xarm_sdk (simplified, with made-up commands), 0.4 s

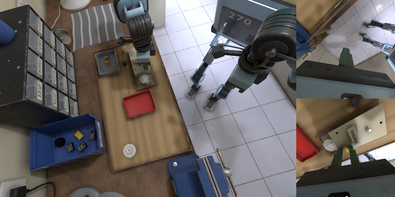R 460 -276 962, 1 0 -100, -77 -63 -1, 22. L 426 55 1086, 0 0 -100, -100 -4 0, 0. Base. Camera 720 6 1532, -22 -28 -93, -61 79 -9
right.set_servo_cartesian([460.3, -276.0, 962.0, -179.6, -0.4, -50.6])
right.set_gripper_position(173)
left.set_servo_cartesian([425.8, 55.0, 1085.6, -179.7, 0.2, -87.5])
left.set_gripper_position(0)
base.move(0.0, 0.0, 0.0)

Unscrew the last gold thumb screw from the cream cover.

right.set_servo_cartesian([460.5, -276.0, 962.3, -179.1, 0.4, -103.0])
left.set_servo_cartesian([425.8, 54.8, 1085.5, -179.7, 0.2, -87.5])
left.set_gripper_position(1)
base.move(-0.1, -0.1, 0.0)
